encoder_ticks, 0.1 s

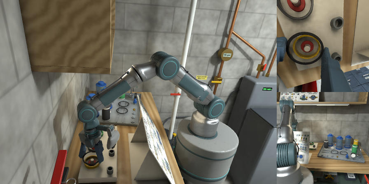R joints -47 47 76 8 67 -52, 430 478 71, -21 -4 -98, -97 -9 21, 82. Torso joints 196. Base. Camera 51 1014 720, 34 -84 -42, -91 -40 7
1510,2587,2910,2134,2808,1458,82,196,0,0,2048

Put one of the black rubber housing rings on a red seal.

1509,2588,2909,2139,2804,1457,80,196,0,0,2048
